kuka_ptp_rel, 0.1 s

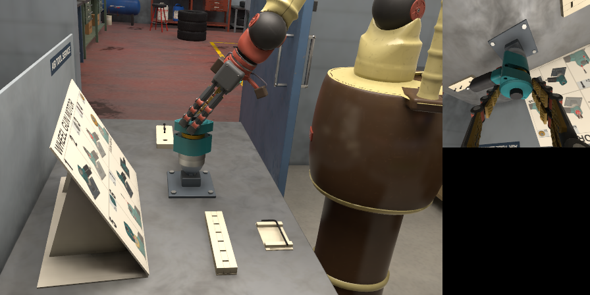R joints -37 -19 86 79 -72 25 111, 518 227 188, 55 -9 -83, 17 99 1, 69. Torso joints 409. Base. Camera 364 1201 527, 8 -92 -39, -99 -12 8

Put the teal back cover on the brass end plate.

PTP_REL {A1 0.00, A2 0.46, A3 0.02, A4 -0.18, A5 -0.60, A6 -0.08, A7 0.66}
GRIP(54.9)
